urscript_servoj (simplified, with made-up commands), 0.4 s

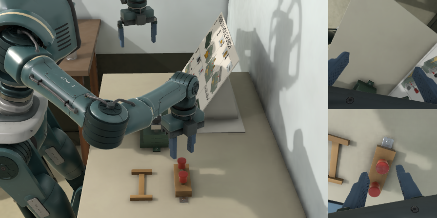R joints 71 46 -86 102 -105 84 117, 447 -202 891, -1 0 -100, 87 49 0, 47. L joints 92 85 -94 129 89 -88 -26, 323 338 992, -1 0 -100, 94 34 -1, 110. Torso joints 436. Base. Camera 356 -1261 1673, 3 85 -52, 100 -4 0
right: servoj([1.2414, 0.8049, -1.4997, 1.7814, -1.8240, 1.4583, 2.0390])
right: rq_move(147)
left: servoj([1.5986, 1.4791, -1.6438, 2.2600, 1.5519, -1.5385, -0.4468])
left: rq_move(1)
set_torso([0.436])
set_base([0.000, 0.000, 0.0000])

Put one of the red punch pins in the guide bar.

right: servoj([1.2133, 0.7955, -1.5113, 1.7604, -1.8501, 1.4285, 2.0344])
set_base([0.000, 0.000, 0.0001])
